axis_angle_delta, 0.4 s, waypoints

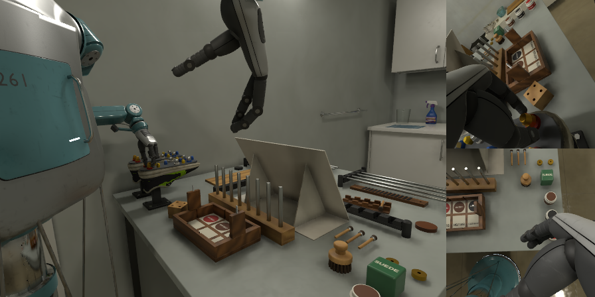R 412 -6 423, -72 23 -66, 69 19 -70, 96, tips 15 -12 123, 21 106 124, 4 106 125. L 58 533 186, 0 0 -100, -87 49 0, 13, tips 15 -27 125, 15 -66 126, 6 -44 74. Base. Camera 482 -394 416, -13 97 -18, 99 13 -4

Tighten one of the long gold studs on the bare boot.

right position: 0.0 0.0 0.0; thumb: 0.0 0.0 0.0; index: 0.0 0.0 0.0
left position: -0.1 0.1 0.0; rotation: 0.00 0.00 1.00 52.9; gripper: 1.2; thumb: 0.0 0.0 0.0; index: 0.0 0.0 0.0; middle: 0.0 0.0 0.0
base: 0.0 0.0 0.0
